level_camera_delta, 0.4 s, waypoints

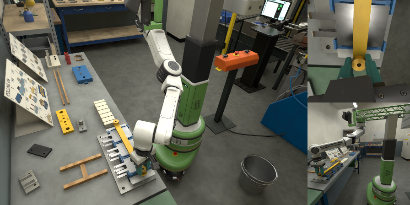R -7 748 511, 0 100 0, 75 0 67, 28. Base. Camera 841, 3 61 79, 100 -5 0

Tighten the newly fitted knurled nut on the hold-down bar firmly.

R500499500499582500515 B500500500
